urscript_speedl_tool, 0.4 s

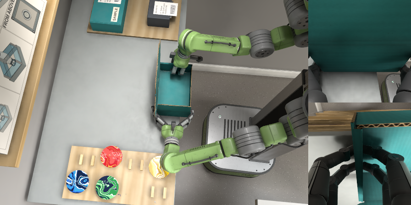R 100 1257 626, -16 99 1, -8 0 -100, 3, tips 19 -10 143, 18 9 143, -18 9 143, -18 -10 143. L 80 1256 414, 6 30 95, 100 4 -8, 126, tips 18 83 137, 18 -89 137, -18 -81 141, -18 85 139. Base. Camera 1287, 0 94 34, 100 0 0

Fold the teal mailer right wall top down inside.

speedl(in_tool([0.000, 0.001, 0.001, 0.00, 0.00, 0.00]), a=5) # right
rq_move(255) # right
set_thumb([0.000, 0.000, 0.000]) # right
set_index([0.000, 0.000, 0.000]) # right
set_middle([0.000, 0.000, 0.000]) # right
set_ring([0.000, 0.000, 0.000]) # right
speedl(in_tool([0.000, 0.000, 0.000, 0.00, 0.00, 0.00]), a=5) # left
rq_move(0) # left
set_thumb([0.000, 0.006, -0.006]) # left
set_index([0.000, -0.005, -0.005]) # left
set_middle([0.000, -0.006, -0.005]) # left
set_ring([0.000, 0.005, -0.004]) # left
set_base([0.000, 0.000, 0.000])
